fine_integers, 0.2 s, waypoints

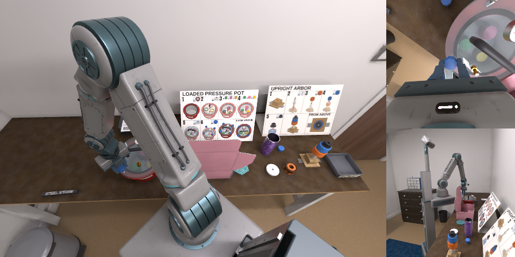R 441 61 156, 1 1 -100, 1 -100 -1, 31. Base. Head -47 50. Camera -7 93 821, 43 -47 -77, -73 -68 1
44128,6138,15610,-31292,-95,-128,3116,0,0,0,-8192,8732

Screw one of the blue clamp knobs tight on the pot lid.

44146,6246,15564,-30515,6903,-103,9,-1,1,3,-8197,8732
